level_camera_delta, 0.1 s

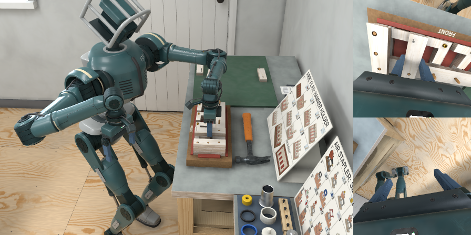R -221 857 1063, 0 100 0, -58 0 -81, 110. L 110 947 1284, 1 100 0, 10 0 100, 37. Base. Camera 1899, -2 56 83, 100 3 0

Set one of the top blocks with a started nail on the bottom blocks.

R500500500 L500500500500500500512 B500500500
